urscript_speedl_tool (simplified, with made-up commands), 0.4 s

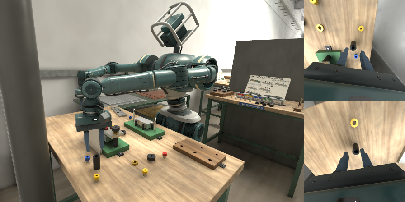R -422 328 1040, 0 100 0, 73 0 69, 36. L -186 307 522, 1 100 0, -88 1 -48, 36. Base. Camera 402, 1 25 97, 100 -5 0

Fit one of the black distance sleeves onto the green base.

right: speedl(in_tool([-0.005, 0.012, 0.026, 0.01, 0.02, -0.02]), a=5)
right: rq_move(172)
left: speedl(in_tool([0.000, 0.000, 0.000, 0.00, 0.00, 0.00]), a=5)
left: rq_move(172)
set_base([0.000, 0.000, 0.000])
